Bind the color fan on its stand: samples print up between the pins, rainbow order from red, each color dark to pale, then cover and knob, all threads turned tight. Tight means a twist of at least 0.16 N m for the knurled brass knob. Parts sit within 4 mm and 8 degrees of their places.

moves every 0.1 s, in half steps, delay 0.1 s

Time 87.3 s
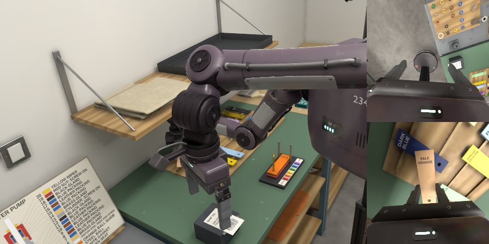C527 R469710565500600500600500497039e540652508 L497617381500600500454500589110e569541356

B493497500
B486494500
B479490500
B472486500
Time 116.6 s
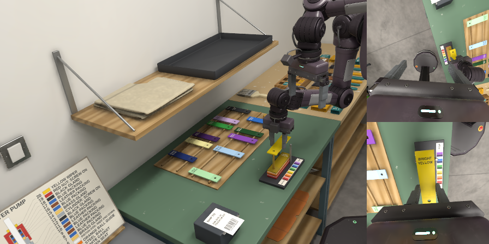C527 R571693543500600500579500439039e647664586 L579617489500600500454500589110e650542464

hold
hold
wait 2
R502500500
hold
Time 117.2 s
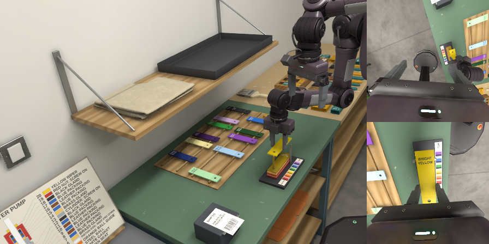C527 R571693543500600500579500439039e647664586 L579617489500600500454500589110e650542464

hold
R502498500
hold
R502498500
R502500500
R500504500
R502508500
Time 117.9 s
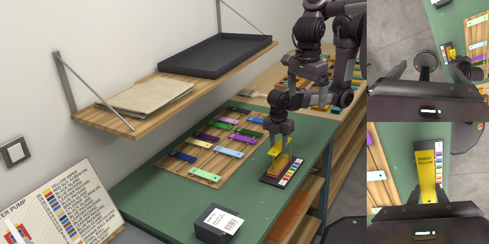C527 R571694543500600500579500439039e647664586 L579617489500600500454500589110e650542464

R502508500
R502510498
R502510498
R504510501
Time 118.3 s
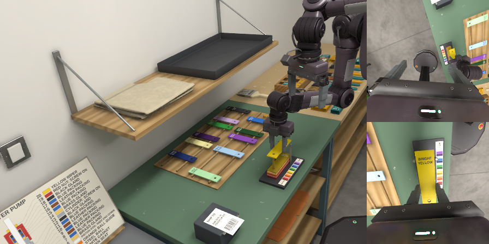C527 R571696543500600500579500439039e647664586 L579617489500600500454500589110e650542464

R504508501
R502508500
R502510500
hold
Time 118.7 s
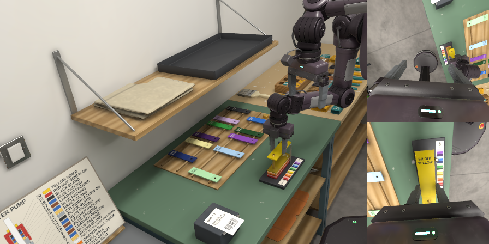C527 R571698543500600500579500439039e648664587 L579617489500600500454500589110e650542464

R502502498
hold
hold
R504528501
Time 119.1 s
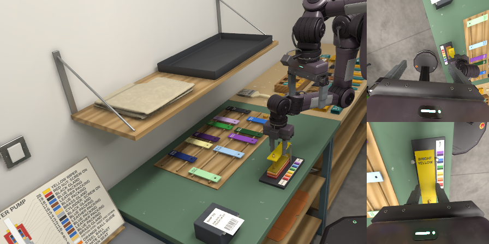C527 R571699543500600500579500439039e648664587 L579617489500600500454500589110e650542464

R504556501
R502562500
R502550500
R502528500
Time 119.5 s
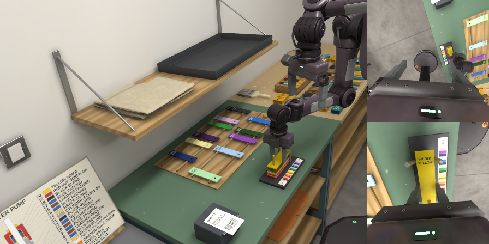C527 R571711543500600500579500439039e650664588 L579617489500600500454500589110e650542464

R502508500
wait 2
R502498500500500500510
R502498500500500500508
hold
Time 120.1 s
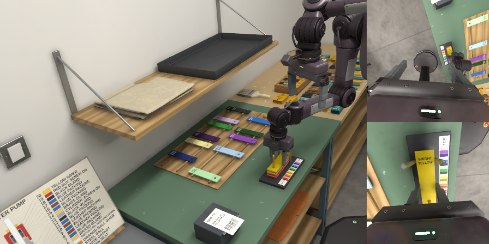C527 R571713543500600500579500439039e650664588 L579617489500600500454500589110e650542464

hold
hold
hold
R502488500
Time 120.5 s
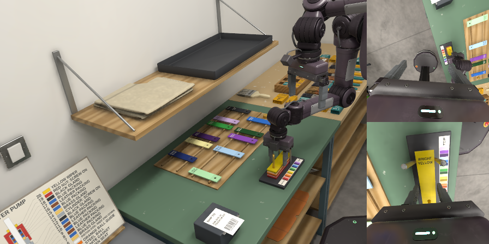C527 R571713543500600500579500439047e650664588 L579617489500600500454500589110e650542464

R500470500
R490464508
R476476520
R456490538
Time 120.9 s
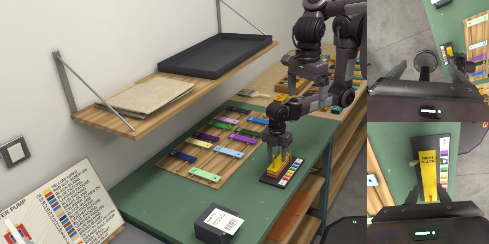C527 R569707545500600500579500439047e649664588 L579617489500600500454500589110e650542464

R435498558500496500500
R431498580500486500500
R448500598500472500500
R464500609502462502500
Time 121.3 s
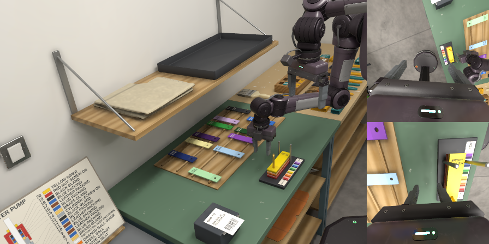C527 R555707559501600500584499445047e642663585 L578617489500600500454500589110e650542464

R473500613502456502500
R477500616500452500500
R477500616500450500500
R475500615502450500500
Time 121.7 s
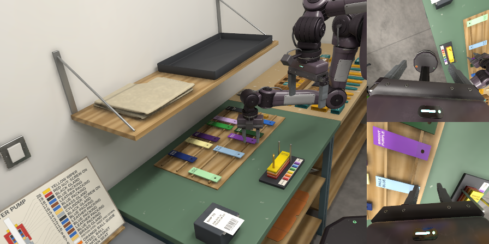C527 R549708585500600499597500477047e640663586 L579617489500600500454500589110e650541464

R475500615502450500500
R477500614500452500500
R477498614500452502500
R477498616502452502500
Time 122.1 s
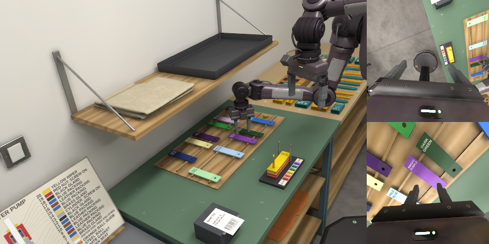C527 R543708610501600500599500514047e632661589 L578617489500600500454500589110e650542464

R479500616502450500500
R477500616500450500500
R477500616500452500500
R477498614502452500500e448448587
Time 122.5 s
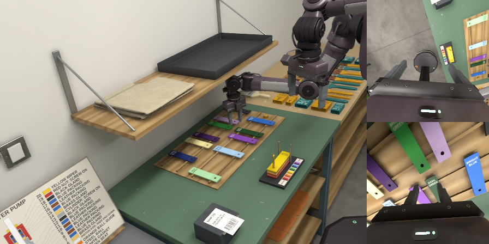C527 R537709636500600499587500550047e621656600 L579617489500600500454500589110e650541463

R477498612502452500500
R483498596500460502500
R490498571500470502500
R496498542502482500500
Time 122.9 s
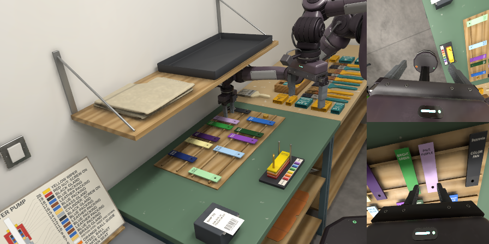C527 R532710659500600499566500575047e611644619 L579617489500600500454500589110e651541463

R499496516502492500500
hold
hold
R504498499
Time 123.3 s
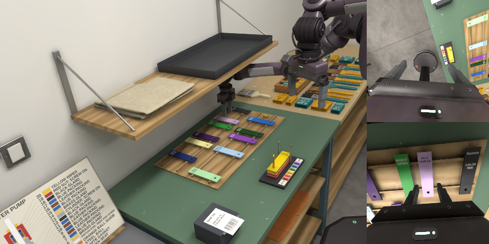C527 R531709663500600500561500579047e608639624 L579617489500600500454500589110e651541463

B502501500
B508504500
B515507500
B523511500
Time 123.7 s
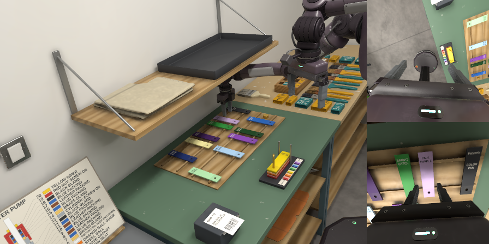C527 R530710662500600500561500579047e607639623 L578616488500600500454500589110e650541462

B530515500
B537518500
B541520500
B544521500
